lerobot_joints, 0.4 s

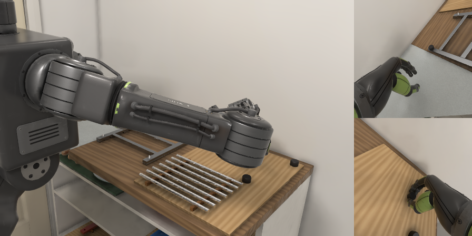R joints 67 57 -81 90 52 -51 44, 573 -321 23, 0 -1 -100, 100 0 0, 16, tips 16 34 122, 24 66 125, 5 66 124, -10 40 63, -21 39 57. L joints 91 75 -100 113 75 -46 21, 473 305 102, -1 -1 -100, -93 38 0, 28, tips 15 -25 125, 24 -68 126, 6 -69 126, -10 -40 66, -21 -39 59. Torso joints 404. Base. Camera -285 -731 524, 72 59 -37, 65 -76 4
{"right_j1.pos": 67.3, "right_j2.pos": 57.3, "right_j3.pos": -80.7, "right_j4.pos": 90.3, "right_j5.pos": 52.1, "right_j6.pos": -50.9, "right_j7.pos": 44.1, "right_grip.pos": 17, "right_thumb_x.pos": 16.2, "right_thumb_y.pos": 34.5, "right_thumb_z.pos": 122.2, "right_index_x.pos": 23.6, "right_index_y.pos": 66.1, "right_index_z.pos": 124.8, "right_middle_x.pos": 5.3, "right_middle_y.pos": 65.7, "right_middle_z.pos": 123.9, "right_ring_x.pos": -9.9, "right_ring_y.pos": 39.9, "right_ring_z.pos": 62.7, "right_little_x.pos": -20.9, "right_little_y.pos": 39.2, "right_little_z.pos": 56.5, "left_j1.pos": 91.3, "left_j2.pos": 75.4, "left_j3.pos": -99.9, "left_j4.pos": 112.6, "left_j5.pos": 75.2, "left_j6.pos": -46.4, "left_j7.pos": 20.9, "left_grip.pos": 29, "left_thumb_x.pos": 14.8, "left_thumb_y.pos": -25.4, "left_thumb_z.pos": 124.5, "left_index_x.pos": 23.5, "left_index_y.pos": -68.4, "left_index_z.pos": 125.6, "left_middle_x.pos": 6.0, "left_middle_y.pos": -68.8, "left_middle_z.pos": 125.8, "left_ring_x.pos": -9.9, "left_ring_y.pos": -40.4, "left_ring_z.pos": 65.7, "left_little_x.pos": -21.4, "left_little_y.pos": -39.0, "left_little_z.pos": 59.5, "t1.pos": 404.3, "forward.pos": 0.0, "left.pos": 0.0, "turn_left.pos": 0.0}

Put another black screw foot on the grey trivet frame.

{"right_j1.pos": 68.4, "right_j2.pos": 57.8, "right_j3.pos": -80.1, "right_j4.pos": 91.5, "right_j5.pos": 53.2, "right_j6.pos": -52.6, "right_j7.pos": 43.5, "right_grip.pos": 2, "right_thumb_x.pos": 19.0, "right_thumb_y.pos": 61.6, "right_thumb_z.pos": 110.7, "right_index_x.pos": 21.5, "right_index_y.pos": 48.9, "right_index_z.pos": 119.7, "right_middle_x.pos": 5.0, "right_middle_y.pos": 50.1, "right_middle_z.pos": 118.4, "right_ring_x.pos": -9.8, "right_ring_y.pos": 40.7, "right_ring_z.pos": 57.8, "right_little_x.pos": -20.6, "right_little_y.pos": 39.2, "right_little_z.pos": 52.8, "left_j1.pos": 91.3, "left_j2.pos": 75.4, "left_j3.pos": -99.9, "left_j4.pos": 112.7, "left_j5.pos": 75.2, "left_j6.pos": -46.4, "left_j7.pos": 20.9, "left_grip.pos": 29, "left_thumb_x.pos": 14.8, "left_thumb_y.pos": -25.6, "left_thumb_z.pos": 124.4, "left_index_x.pos": 23.6, "left_index_y.pos": -69.1, "left_index_z.pos": 125.7, "left_middle_x.pos": 6.3, "left_middle_y.pos": -69.2, "left_middle_z.pos": 125.4, "left_ring_x.pos": -9.9, "left_ring_y.pos": -40.4, "left_ring_z.pos": 65.5, "left_little_x.pos": -20.9, "left_little_y.pos": -39.1, "left_little_z.pos": 59.2, "t1.pos": 404.3, "forward.pos": -0.1, "left.pos": -0.2, "turn_left.pos": 0.0}
